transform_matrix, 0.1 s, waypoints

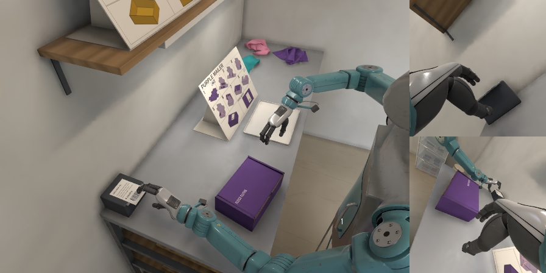R 449 -205 917, 2 6 -100, 44 89 7, 70, tips 15 4 124, 21 88 125, 5 89 125. L 739 243 864, 86 10 -50, -49 -5 -87, 69, tips 15 -5 124, 21 -89 125, 4 -89 125. Base. Camera 279 606 1667, 38 -62 -68, -86 -50 -2
right matrix: -0.897 0.442 0.024 0.449 0.442 0.895 0.062 -0.205 0.006 0.066 -0.998 0.917; gripper: 0.070; thumb: 0.015 0.004 0.124; index: 0.021 0.088 0.125; middle: 0.005 0.089 0.125
left matrix: 0.109 -0.493 0.863 0.739 -0.994 -0.051 0.096 0.243 -0.003 -0.868 -0.496 0.864; gripper: 0.069; thumb: 0.015 -0.005 0.124; index: 0.021 -0.089 0.125; middle: 0.004 -0.089 0.125
base: 0.000 0.000 0.000

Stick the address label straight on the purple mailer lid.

right matrix: -0.897 0.441 0.024 0.449 0.442 0.895 0.063 -0.205 0.006 0.067 -0.998 0.917; gripper: 0.041; thumb: 0.015 0.019 0.124; index: 0.021 0.071 0.125; middle: 0.004 0.073 0.125
left matrix: 0.108 -0.496 0.862 0.766 -0.994 -0.054 0.093 0.246 0.001 -0.867 -0.499 0.862; gripper: 0.041; thumb: 0.015 -0.020 0.124; index: 0.021 -0.072 0.125; middle: 0.004 -0.073 0.125
